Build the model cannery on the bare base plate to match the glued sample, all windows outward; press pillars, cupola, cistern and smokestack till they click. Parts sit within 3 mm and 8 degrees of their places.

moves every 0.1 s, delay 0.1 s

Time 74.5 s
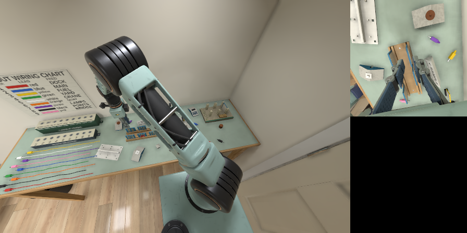C552 R421656359501600500482500598024e468532309 E489552

hold
R501510500
R501520500
R500525500
R500524500
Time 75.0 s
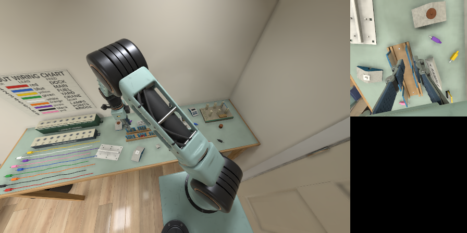C552 R421660359500600500482500598024e467534310 E489552

R500520500
R500514500
hold
R500501500
R500500500
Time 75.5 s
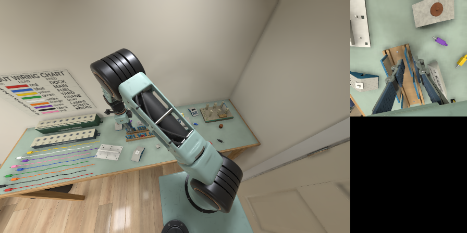C552 R421670359500600500482500598024e465539313 E489552

R500500500500500500476
hold
hold
hold
hold
